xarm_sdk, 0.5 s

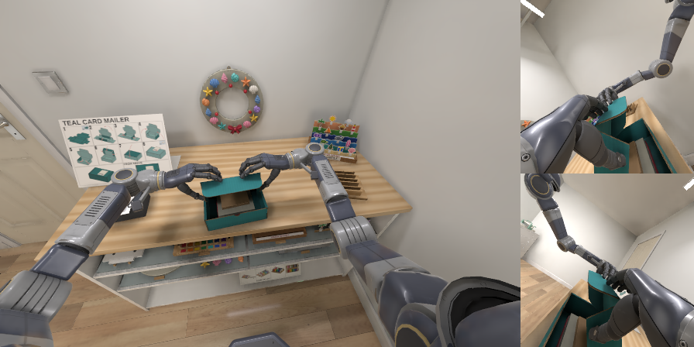R 571 -59 985, -10 72 -69, -3 69 73, 85, tips 16 -3 124, 21 97 125, 4 97 125, -12 97 122, -28 98 106. L 559 91 985, 3 -72 -70, -9 69 -72, 85, tips 17 3 124, 21 -97 125, 4 -97 125, -12 -97 121, -28 -97 106. Base. Camera 118 -13 1430, 73 -11 -67, -15 -99 0
right.set_servo_cartesian([571.3, -58.9, 984.8, 133.4, -2.7, -174.7])
right.set_gripper_position(748)
right.move_thumb(16.4, -2.8, 124.1)
right.move_index(21.2, 96.6, 125.3)
right.move_middle(3.5, 96.8, 125.4)
right.move_ring(-12.2, 97.0, 121.8)
right.move_little(-27.9, 97.6, 105.8)
left.set_servo_cartesian([559.0, 91.2, 984.6, -134.2, -2.4, -175.2])
left.set_gripper_position(751)
left.move_thumb(16.9, 3.0, 124.1)
left.move_index(21.0, -97.1, 125.0)
left.move_middle(3.9, -96.5, 124.9)
left.move_ring(-12.4, -96.8, 121.4)
left.move_little(-27.8, -97.2, 106.0)
base.move(0.0, 0.0, 0.0)

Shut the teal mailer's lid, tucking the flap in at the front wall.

right.set_servo_cartesian([568.4, -66.4, 989.9, 136.2, -2.9, -177.8])
right.set_gripper_position(701)
right.move_thumb(15.3, 0.3, 124.4)
right.move_index(21.2, 94.8, 125.3)
right.move_middle(4.6, 96.6, 125.5)
right.move_ring(-12.2, 91.3, 121.8)
right.move_little(-28.0, 92.6, 107.9)
left.set_servo_cartesian([551.8, 92.6, 981.9, -139.6, -1.9, -168.1])
left.set_gripper_position(712)
left.move_thumb(15.9, 0.0, 125.1)
left.move_index(21.0, -94.0, 126.0)
left.move_middle(3.9, -96.6, 125.9)
left.move_ring(-12.4, -97.0, 121.4)
left.move_little(-27.8, -98.1, 105.5)
base.move(0.0, -0.1, 0.0)
